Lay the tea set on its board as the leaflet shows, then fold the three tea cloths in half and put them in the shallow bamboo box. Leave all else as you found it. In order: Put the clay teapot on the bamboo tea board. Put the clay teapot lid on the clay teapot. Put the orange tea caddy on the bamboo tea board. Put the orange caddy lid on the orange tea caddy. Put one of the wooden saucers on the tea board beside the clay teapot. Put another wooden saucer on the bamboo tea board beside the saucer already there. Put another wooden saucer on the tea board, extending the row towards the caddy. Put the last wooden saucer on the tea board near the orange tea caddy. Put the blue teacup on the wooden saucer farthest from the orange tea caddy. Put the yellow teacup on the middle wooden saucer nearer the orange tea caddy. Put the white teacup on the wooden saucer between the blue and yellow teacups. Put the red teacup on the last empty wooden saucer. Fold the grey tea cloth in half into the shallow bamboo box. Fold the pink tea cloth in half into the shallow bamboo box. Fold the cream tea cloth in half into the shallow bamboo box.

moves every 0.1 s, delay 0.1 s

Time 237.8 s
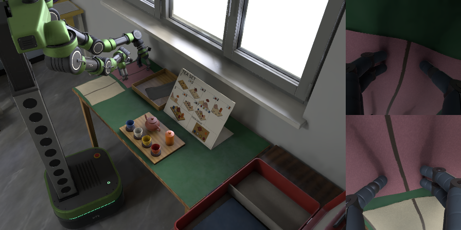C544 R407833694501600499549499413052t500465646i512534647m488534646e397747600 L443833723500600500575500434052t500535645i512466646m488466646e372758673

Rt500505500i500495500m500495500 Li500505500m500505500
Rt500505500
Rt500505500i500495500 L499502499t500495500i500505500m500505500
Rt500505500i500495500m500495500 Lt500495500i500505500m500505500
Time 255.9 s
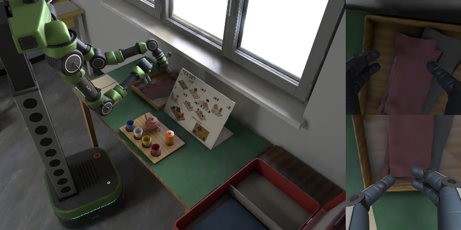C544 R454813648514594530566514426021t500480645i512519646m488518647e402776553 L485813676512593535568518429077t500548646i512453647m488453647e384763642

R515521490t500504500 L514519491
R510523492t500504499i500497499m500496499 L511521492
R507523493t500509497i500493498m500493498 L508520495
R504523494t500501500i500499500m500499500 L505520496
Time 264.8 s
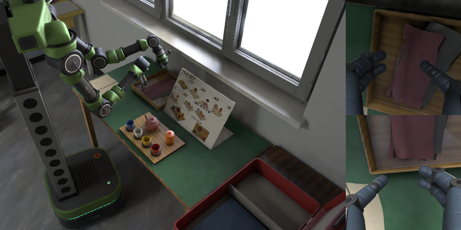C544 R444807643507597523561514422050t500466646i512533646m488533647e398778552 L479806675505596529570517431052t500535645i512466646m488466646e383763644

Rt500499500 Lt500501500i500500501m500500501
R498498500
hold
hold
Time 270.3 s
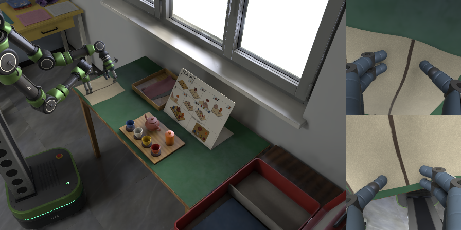C544 R354830649500600500549500413052t500465645i512534646m488534647e324776557 L389830680500600500575500434052t500535645i512466647m488466647e300770649

R499509499 L499509499
R499506499 L499506499
L500503499
hold
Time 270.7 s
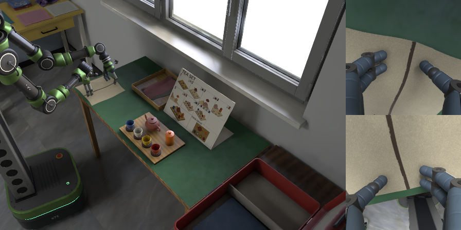C544 R354833649499600500548500412052t500465645i512534646m488534647e324776557 L389833680500600500576500435052t500535645i512466647m488466647e300770649

hold
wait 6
R500500499 L500499498
R500502499 L500501498
R500503499 L499502498
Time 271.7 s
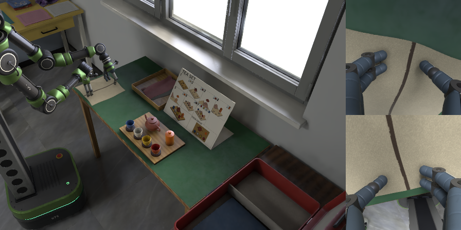C544 R354833649500600500548500412052t500465645i512534646m488534647e324776557 L389833680500600500576500435052t500535645i512466647m488466647e300770648

R499503499 L499503499
R499503499 L499503499
R499504499 Lm500500499
Li500500499
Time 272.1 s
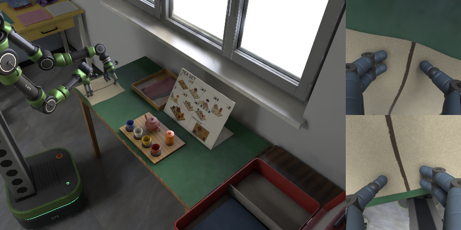C544 R354833649500600500548500412052t500465645i512534646m488534646e324776557 L389833680500600501576501435052t500535645i512466647m488466647e301770648

R500503499
hold
hold
Rt500505500i500495500m500495500 Lt500496501i500504501m500504501
R499502499
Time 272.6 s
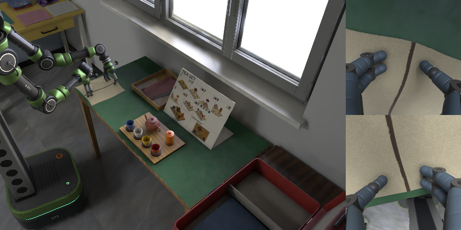C544 R354833650500600500548500412051t500466645i512534646m488534646e324776557 L389834680500600501576500435052t500535645i512466646m488466646e301770649

Lt500495500i500505500m500505500
Rt500505500i500495500 Lt500495500i500505500m500505500
Rt500505500 Lt500495500i500505500m500505500
R499503500t500505500m500495500 Lt500495500
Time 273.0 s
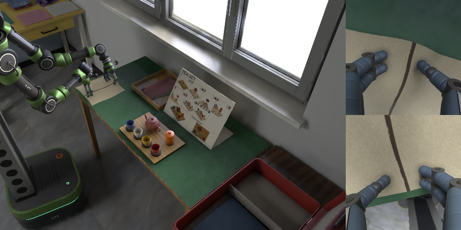C544 R355833649500600499548500412044t500472646i512533647m488533646e324776557 L389833680500600501576501435045t500529646i512467647m488467647e301770649

Rt500505500 Lt500495500i500505500m500505500
R499502500t500505500i500499500 Lt500494500i500506500
Rt500505500 L500502499t500495500m500506500
Rt500505500m500499500 Lt500494500i500501500m500501500
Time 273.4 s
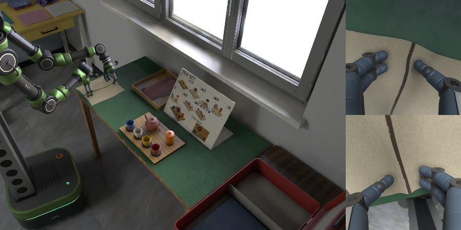C544 R355833649500600499548499412039t500477646i512533647m488533647e324776557 L389833680500600501576501435039t500524646i512467647m488468647e301770649

Rt500505500m500499500 Lt500494500
Rt500506500i500499500m500499500 Lt500494500
Rt500506500m500499500 Lt500494500
Rt500506500i500499500m500499500 Lt500493499i500501499
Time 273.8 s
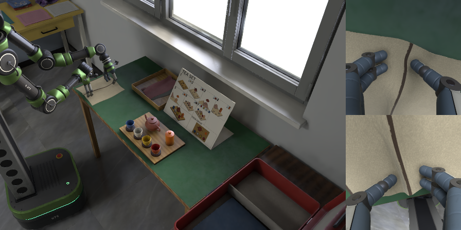C544 R354833650500600500548500412034t500482646i512533647m488534647e324776557 L389833680500600501576500435035t500519646i512466647m488467647e301770649

Rt500506499m500499500 Lt500493499
R500503498t500507499 Lt500493499
Rt500507499m500499500 Lt500494500
Rt500505500 Lt500494500
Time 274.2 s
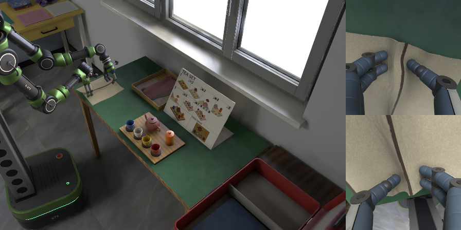C544 R354833650500600500548500412027t500489645i512533646m488534646e324776557 L389833680500600501576500435028t500513646i512467646m488468647e301770649

Rt500505500 L499503499t500494500
R499503499t500505500m500501500 Lt500493499
Rt500506499 L498503500t500492499
Rt500507499 Lt500492499
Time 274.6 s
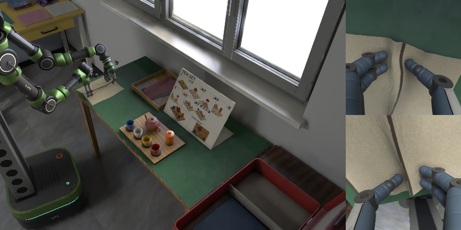C544 R354833650500600500548501412025t500492646i512533647m488535646e324776557 L390833679501600500576500435024t500509647i512467646m488467647e301770649

Rt500507499 Lt500492499
Rt500506497i500496499m500496500 Lt500493497i500505500m500506499
Rt500514492i500487498m500487498 Lt500483491i500513498m500514497
Rt500522486i500479495m500480496 Lt500477485i500521495m500522494
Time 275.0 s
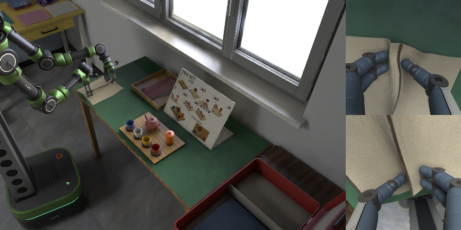C544 R354834650500600500548500412018t500498645i512532646m488534646e324776557 L389833680500600500576500435016t500502645i512469646m488469646e301770649

Rt500519487i500479495m500479495 Lt500480486i500520494m500522494
Rt500512493i500486496m500482496 L500502499t500487491i500517495
R499501499t500510494i500486496m500486496 Lt500487492
Lm500514496
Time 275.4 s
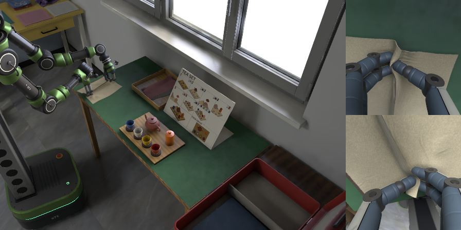C544 R355834650500600500548500412000t500511637i512521645m488523644e324776557 L389834680500600501576501435000t500492639i512476645m488479645e301770649

R499502499t500511494m500485496
Ri500486496 Lm500515495
L499502499t500487491i500517495
Ri500485495m500484495
Ri500484495
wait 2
R499499498 L500498499
R499494498 L500494499
R499488499m500484495 L500487499
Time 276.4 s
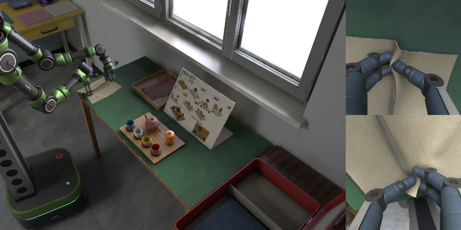C544 R355834650500600500548500412000t500511638i512521645m488523645e324776557 L389834680500600501576501435000t500492639i512477645m488479645e301770648

R499482499 L500481499
R499477499501499499500i500484494 L500475499500499499500
R499473499501498498500m500484495 L501472498500498497500m500515495
R499470500501496496500 L502469497499497495500
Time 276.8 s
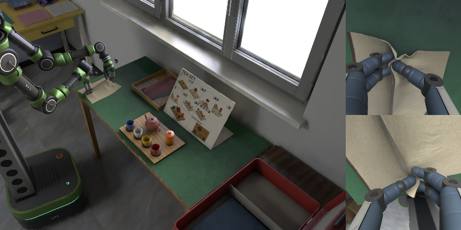C544 R355829650500600500548500413000t500511639i512520645m488522645e324776557 L389829680500600500576500435000t500491639i512479645m488479645e300770648

R499468501501495494500t500511492 L504467496499496493500
R499466502501494493500 L505465495499495492500
R500466501502494492500 L507464494499495492500
R504466500502496492500 L510464493500496491500
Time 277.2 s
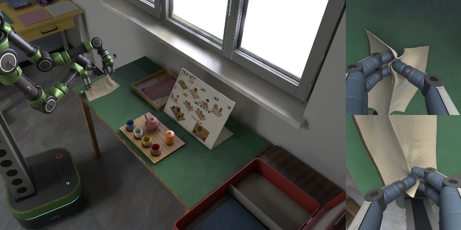C544 R355818650506600502554498416000t500511639i512520645m488522645e324776557 L391817678508600500579493439000t500491639i512479645m488480645e297772647

R508466497502498492500 L513465491501498491500
R513467495502500492500 L517466489502501491500
R517468493503502492500 L521467488502503491500
R520470492503503491500 L523468487502504490500
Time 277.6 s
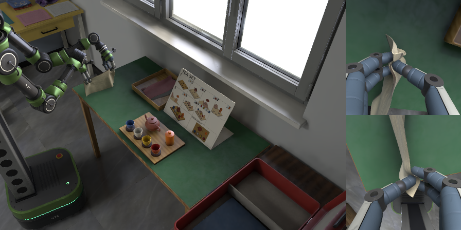C544 R358807650515599505555495417000t500511639i512520645m488522645e324776558 L396806676518598501579486440000t500491639i512479645m488480645e298772646

R522471491503504491500 L524469486502504490500
R523472490503504490500 L525470486503504490500
R525473489503504490500 L527472485503504490500
R528478488503503491500 L530477484503503490500
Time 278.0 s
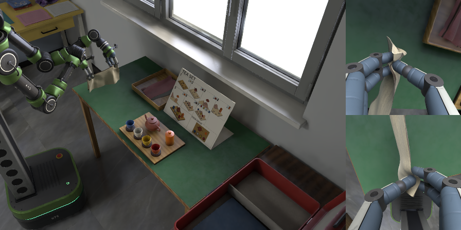C544 R365797647526596508551493414000t500511639i512520645m488522645e324776557 L404796672529596503574480436000t500491639i512479645m488480645e301770645

R532483486503503491500 L533482482503503491500
R535490484503502491500 L536489482503502491500
R538495482503502491500 L539494481504502492500
R539498482503502492500 L539498481504501492500
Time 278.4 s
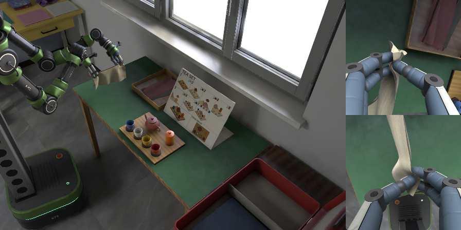C544 R376792643535593510548491413000t500511639i512520645m488522645e326777555 L416791667538592505570475433000t500491639i512479645m488480645e306768644

R539499481503502492500 L540499481504501492500
R539500482504502492500 L538499482504501492500
R537500483503502492500 L537499483504501492500
R529500486503501493500 L529499486503501493500
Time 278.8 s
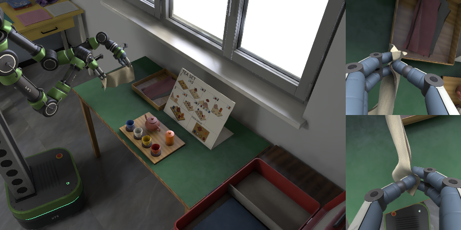C544 R390792638543589513545491411000t500511639i512520645m488522645e328777551 L429790661546589509567472431000t500491639i512479645m488480644e312765642

R520500490502501495500 L521499490502501495500
R510500494 L510499494
L504499497
hold
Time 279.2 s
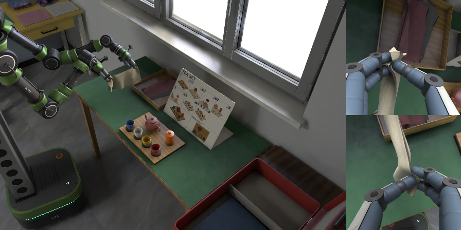C544 R397792635548587514544491411000t500511638i512520645m488522645e328778550 L436790658550586510565471430000t500491639i512479645m488480644e315763641

hold
hold
hold
hold
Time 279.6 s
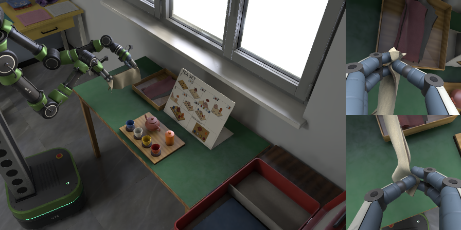C544 R397792635548586514544491411000t500511638i512520645m488522645e328778550 L436790658550586510565470430000t500491639i512479645m488480644e315763641

hold
B504498500
B511494500
B521490500
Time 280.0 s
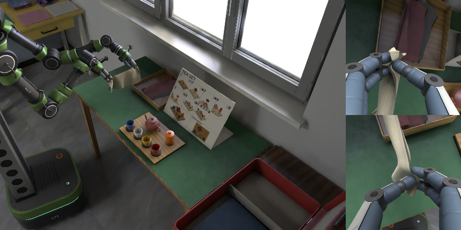C544 R397792635548586514544490411000t500511638i512520645m488522645e329778550 L436790658550586510565470430000t500491639i512479645m488480644e315763641

B531485500
B540481500
B547477500
B551475500
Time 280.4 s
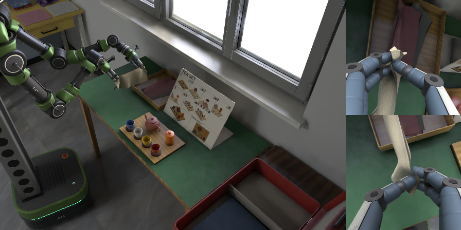C544 R413792636548586514544490411000t500511638i512520645m488522645e347778551 L452790659550586510565470430000t500491639i512479645m488480644e334763642

B554473500
B556473500
B555473500
B553474500
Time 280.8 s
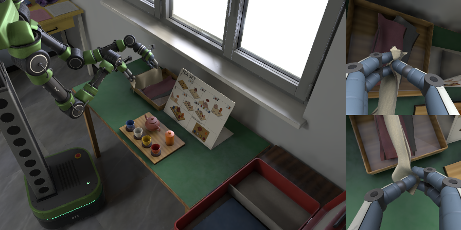C544 R438792636548586514544491411000t500511638i512520645m488522645e372778551 L477790659550586510565470430000t500491639i512479645m488480644e359763642

B549476501
B544479501
B536482500
B527486499
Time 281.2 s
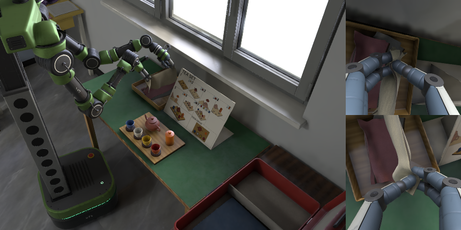C544 R460792636548587515544491411000t500511638i512520645m488522645e393778551 L499791659550586510565471430000t500491639i512479645m488480644e379763642

B517491500
B508497500
hold
hold
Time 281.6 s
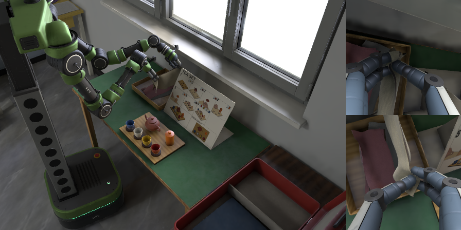C544 R467792636548587515544491411000t500511638i512520645m488522645e398778551 L506790659550586510565471430000t500491639i512479645m488480644e384763642

hold
hold
hold
hold
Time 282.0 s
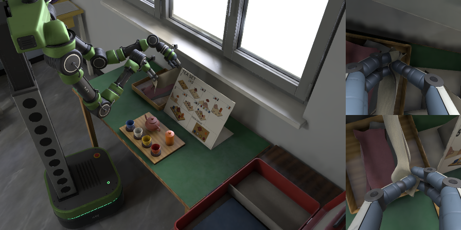C544 R467792636548587514544490411000t500511638i512520645m488522645e398778551 L506790659550586510565470430000t500491639i512479645m488480644e384763642

hold
hold
hold
hold
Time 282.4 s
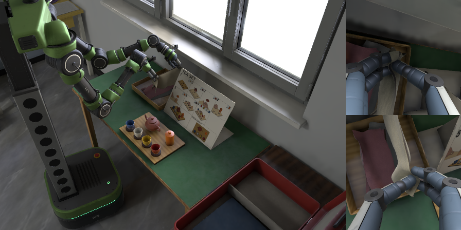C544 R467792636548586514544491411000t500511638i512520645m488522645e398778551 L506790659550586510565470430000t500491639i512479645m488480644e384763642

hold
hold
hold
hold
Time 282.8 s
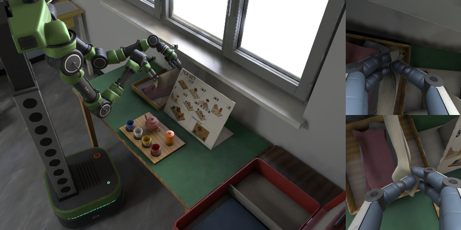C544 R467792636548587514544491411000t500511638i512520645m488522645e398778551 L506790659550586510565470430000t500491639i512479645m488480644e384763642

R498504501 L498504500500500499500
R498510502499501499500 L497510502
R497519504 L496519503499501499500
R496524505498501498500 L495524505499501499500
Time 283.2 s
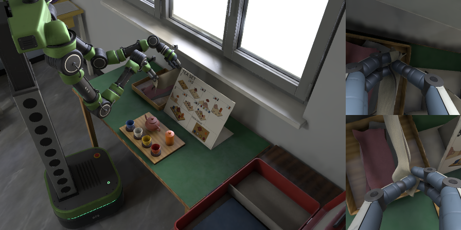C544 R467794637548586514544490411000t500511638i512520645m488522645e397778551 L506792660551586510565470430000t500491639i512479645m488480644e383764642

R495527507498501498500 L494527506499501498500
R493526509 L493527508499501498500
R492523511499501499500 L491523510499501498500
R490520511499501499500 L490520511
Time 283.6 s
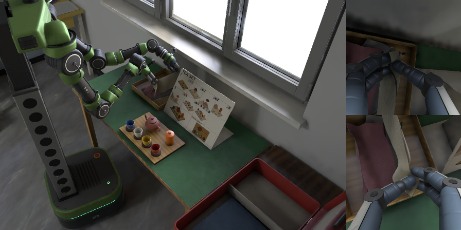C544 R466802639550586512542488410000t500511638i512520645m488522645e396778551 L504800661552585509564468430000t500491639i512479645m488480645e381765643

R489517512 L489516513499501499500
R488515513 L488515513499501499500
R488514513500500499500 L488513514498501499500
R487512514 L487513514
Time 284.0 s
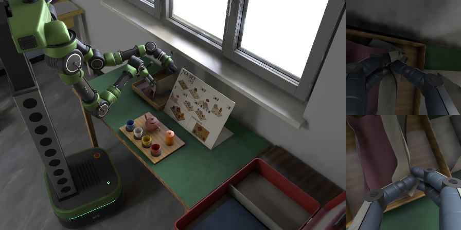C544 R462809643551586510542486410000t500511638i512520645m488522645e394778552 L500807666553584507562466429000t500491639i512479645m488480645e378767645

R487512514499501500500 L488512513498501499500
R487512514498501501500 L487512514498501500500
R488512514 L488512514497501501500
R488513513497500502500 L488512514497501501500
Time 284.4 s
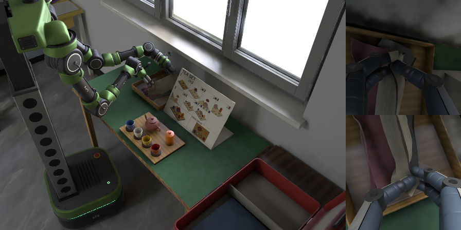C544 R458813648550586509541485410000t500511638i512520645m488522645e394778554 L496811671554584504561464430000t500491639i512479645m488480645e376768647

R488512513497500502500 L488512514497501502500
R487512514497500502500 L488512514497501502500
R487512514497500502500 L488512514496501502500
R488512514497501503500 L488511514496500502500
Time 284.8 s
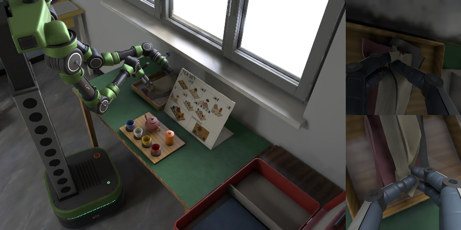C544 R454817653549587506541483410000t500511638i512520645m488522645e395776558 L493815675552585500561463430000t500491639i512479645m488480645e375767650

R488511514497501503500 L488511514496500503500
R488511514497501503500 L488511514496500503500
R487511513496500504500 L488510514496501504500
R488510513496500504500 L488509514496501504500
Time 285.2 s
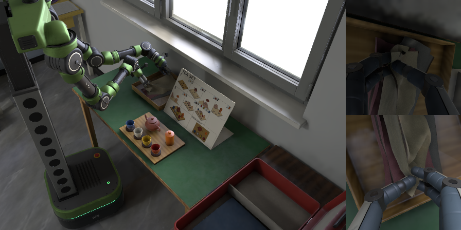C544 R450822657546589502541481411000t500511639i512520645m488522645e395774563 L489819680550587496562461432000t500491639i512479645m488480645e375766653

R490508510 L491507511
R493505507498500502500 L493505508498500502500
R496503503
R498500501
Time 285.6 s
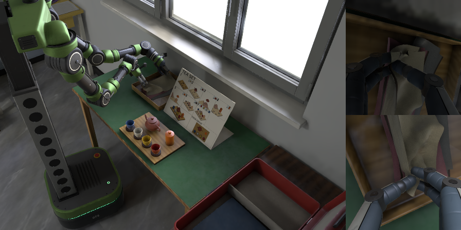C544 R447825661543590498541479412000t500511639i512520645m488522645e396773567 L486822684547588493563461433000t500491639i512479645m488480645e375765655

hold
hold
R498500500 L498500500500500501500
R497501502499500501500 L497501502499500501500
R495502504 L495502504
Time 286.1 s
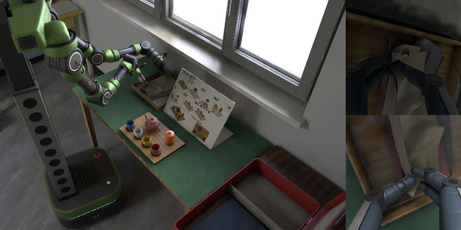C544 R447825661543590498542479412000t500511639i512520645m488522645e396772567 L485822684546588492563461433000t500491639i512479645m488480645e376765655

R494503506499500501500 L494503506499500501500
R493504506499500502500 L493503507499500502500
R493504507499500502500 L493503507499500502500
R494503507499500502500 L493503507498500502500
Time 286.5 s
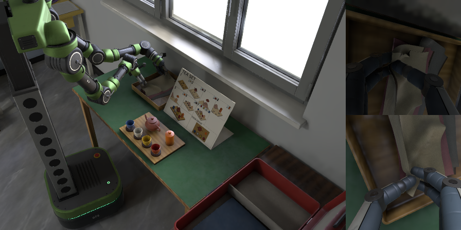C544 R445826663541591497542478412000t500511638i512520645m488522645e396771570 L484824686545589491564461434000t500491639i512479645m488480645e376764657

R494503507499500502500 L494504506498500502500
R495502505 L495503505
R496502503499500501500 L496502503
R497500501 L497500501500500501500
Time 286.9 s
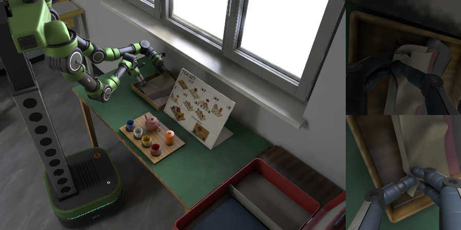C544 R443828666539592495542477412000t500511638i512520645m488522645e397770572 L482825689543590489565461435000t500491639i512479645m488480645e376764658

hold
R499499499
hold
L500499499
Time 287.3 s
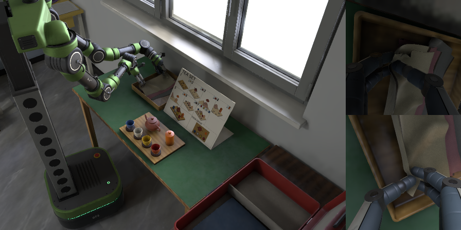C544 R443828666539592495542477412000t500511638i512520645m488522645e397769573 L481825689542590489565461435000t500491639i512479645m488480645e376763659

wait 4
R500499498
hold
hold
Lt500489493i500512496m500513496
R500499498 Lt500491494i500511497m500512497
R500498498t500506496i500488496m500489497 Lt500495497i500507498m500508498
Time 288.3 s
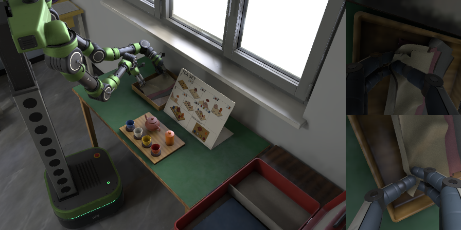C544 R443828666539592495542477412000t500511638i512520645m488522645e397770573 L481825689542590489565461435000t500491639i512479645m488480645e376763659

Rt500502500i500493498m500493499 L499498499t500498499i500504499m500505499
R500498498t500499500 Lt500500501i500505499
R501498497t500490503i500493499m500492499 Lt500509503i500505500m500505500
R501498497t500478506i500495500m500494500 L498498500t500522505i500504501m500503501
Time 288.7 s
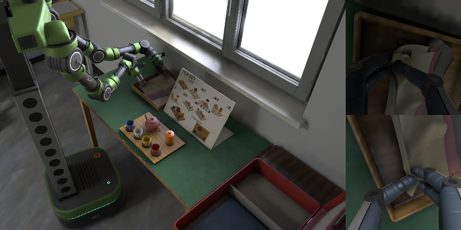C544 R443827665539592495542477412000t500508639i512519646m488520646e397770572 L481825689542590489565461435000t500494641i512480645m488481645e376763659

R501497497t500476506i500497501m500495501 Lt500524504i500503501m500502501
Rt500479504i500501501m500500501 Lt500521503i500498501m500498501
R501497498t500489501 L499498499
Rt500494500i500503500m500503500 L499497499t500508500i500495500m500495500
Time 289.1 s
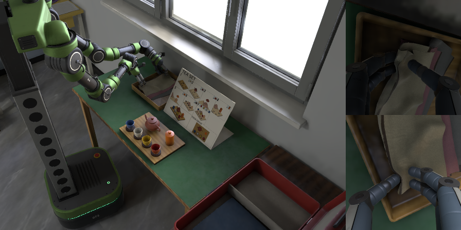C544 R444827665539592495542477412017t500482646i512517646m488517647e397770572 L481825689542590489565461435021t500519645i512481646m488481646e376764659

R500497498i500503500m500503500 L499497500t500504500
R500497498t500496500i500504500m500504500 L499497500t500505500i500495500m500495500
R500496498t500497500 L499497500
R500495498t500496500i500504500m500504500 L498495500t500505500i500495500m500495500
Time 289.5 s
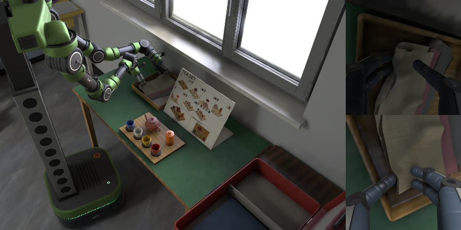C544 R444826665539592495542477412025t500478645i512520647m488521647e397770572 L481824690542590489565461435032t500525645i512476646m488476646e376764659

R500493498 L498494500
R500491499t500497500i500504500m500504500 L497492501t500505500i500495500m500495500
R499489500 L497490501
R498488500t500496500i500504500m500504500 L496488502t500505500i500495500m500495500
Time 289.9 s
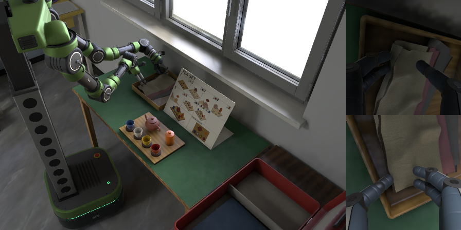C544 R444824665539592495542477412032t500475645i512524647m488524647e397770572 L480823690542590489565462435041t500530645i512472646m488472646e375764659

R497487500t500497500 L496487502
R496485499t500496500i500504500m500504500 L495486501t500504500i500495500m500495500
R495484498 L494485500t500503500
R493483496t500496500i500505500m500505500 L492484498t500504500i500496500m500496500
